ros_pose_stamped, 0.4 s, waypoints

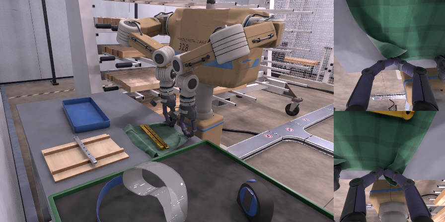R 218 -12 17, -15 3 -99, -17 -98 0, 0, tips 0 -21 145, 0 -5 142. L 243 125 16, -15 2 -99, -17 -99 1, 0, tips 0 16 145, 0 2 142. Base. Camera 904 653 459, -66 -66 -37, -72 69 5
right_pose: {position: {x: 0.2177, y: -0.0124, z: 0.0169}, orientation: {x: -0.993, y: 0.088, z: 0.077, w: 0.007}}
right_gripper: {position: 0.0000}
right_thumb: {thumb_x: 0.0000, thumb_y: -0.0214, thumb_z: 0.1454}
right_index: {index_x: 0.0000, index_y: -0.0055, index_z: 0.1424}
left_pose: {position: {x: 0.2428, y: 0.1246, z: 0.0162}, orientation: {x: -0.994, y: 0.085, z: 0.074, w: 0.002}}
left_gripper: {position: 0.0000}
left_thumb: {thumb_x: 0.0000, thumb_y: 0.0159, thumb_z: 0.1448}
left_index: {index_x: 0.0000, index_y: 0.0016, index_z: 0.1422}
base: {forward: 0.0000, left: 0.0000, turn_left: 0.000}

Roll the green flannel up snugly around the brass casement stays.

right_pose: {position: {x: 0.2162, y: -0.0137, z: 0.0165}, orientation: {x: -0.993, y: 0.087, z: 0.079, w: 0.005}}
right_thumb: {thumb_x: 0.0000, thumb_y: -0.0004, thumb_z: 0.1369}
right_index: {index_x: 0.0000, index_y: -0.0250, index_z: 0.1284}
left_pose: {position: {x: 0.2414, y: 0.1274, z: 0.0159}, orientation: {x: -0.993, y: 0.084, z: 0.077, w: 0.008}}
left_thumb: {thumb_x: 0.0000, thumb_y: -0.0031, thumb_z: 0.1363}
left_index: {index_x: 0.0000, index_y: 0.0211, index_z: 0.1297}
base: {forward: 0.0000, left: 0.0000, turn_left: -0.001}
